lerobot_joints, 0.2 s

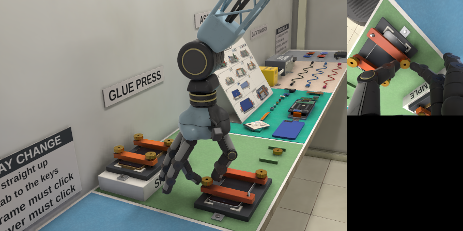R joints -8 23 14 118 -8 40 -34, 588 184 911, 0 0 -100, 50 86 0, 23, tips 0 -25 176, 30 99 175, 0 21 178, -30 99 175. Torso joints 433. Base. Camera 33 704 1334, 74 -58 -34, -64 -77 -7
{"j1.pos": -7.6, "j2.pos": 23.3, "j3.pos": 13.5, "j4.pos": 117.7, "j5.pos": -7.7, "j6.pos": 40.0, "j7.pos": -33.9, "grip.pos": 15, "thumb_x.pos": 0.0, "thumb_y.pos": -24.5, "thumb_z.pos": 175.6, "index_x.pos": 30.3, "index_y.pos": 98.9, "index_z.pos": 175.2, "middle_x.pos": 0.0, "middle_y.pos": 21.4, "middle_z.pos": 177.7, "ring_x.pos": -30.3, "ring_y.pos": 99.0, "ring_z.pos": 175.0, "t1.pos": 432.7, "forward.pos": 0.0, "left.pos": 0.0, "turn_left.pos": 0.0}

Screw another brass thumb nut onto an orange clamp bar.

{"j1.pos": -7.6, "j2.pos": 23.5, "j3.pos": 13.5, "j4.pos": 117.7, "j5.pos": -7.8, "j6.pos": 39.8, "j7.pos": -33.9, "grip.pos": 17, "thumb_x.pos": 0.0, "thumb_y.pos": -26.2, "thumb_z.pos": 175.6, "index_x.pos": 30.3, "index_y.pos": 98.7, "index_z.pos": 175.3, "middle_x.pos": 0.0, "middle_y.pos": 22.7, "middle_z.pos": 177.7, "ring_x.pos": -30.3, "ring_y.pos": 98.8, "ring_z.pos": 175.2, "t1.pos": 432.6, "forward.pos": -0.1, "left.pos": 0.0, "turn_left.pos": 0.0}
